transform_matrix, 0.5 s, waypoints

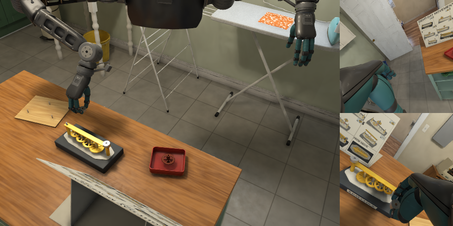R 446 -301 127, 0 0 -100, 86 -50 0, 18, tips 14 31 124, 24 64 125, 6 64 125, -10 43 56. L 381 467 377, 0 0 -100, -100 0 0, 96, tips 15 12 123, 21 -106 124, 4 -106 125, -13 -107 122. Base. Camera 1291 45 906, -73 0 -68, -3 100 3
right matrix: 0.502 0.865 -0.004 0.446 0.865 -0.502 0.002 -0.301 0.000 -0.004 -1.000 0.127; gripper: 0.018; thumb: 0.014 0.031 0.124; index: 0.024 0.064 0.125; middle: 0.006 0.064 0.125; ring: -0.010 0.043 0.056
left matrix: 0.000 -1.000 0.001 0.381 -1.000 0.000 0.000 0.467 0.000 -0.001 -1.000 0.377; gripper: 0.096; thumb: 0.015 0.012 0.123; index: 0.021 -0.106 0.124; middle: 0.004 -0.106 0.125; ring: -0.013 -0.107 0.122
base: 0.000 0.000 0.000

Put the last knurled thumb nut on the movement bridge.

right matrix: -0.018 1.000 0.007 0.500 1.000 0.018 0.002 -0.353 0.002 0.007 -1.000 0.137; gripper: 0.003; thumb: 0.017 0.048 0.118; index: 0.023 0.055 0.123; middle: 0.005 0.056 0.122
left matrix: 0.000 -1.000 0.000 0.381 -1.000 0.000 0.001 0.467 -0.001 0.000 -1.000 0.377
